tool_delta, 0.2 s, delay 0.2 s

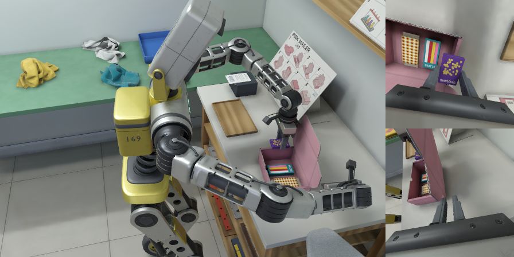R 468 982 831, -6 68 73, 100 -1 9, 14. L 357 1015 1088, -1 100 0, -8 0 100, 45. Base. Camera 1121, 0 66 75, 100 0 0

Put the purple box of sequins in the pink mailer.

R500500500500500500500 L501413514500500500498 B500500500
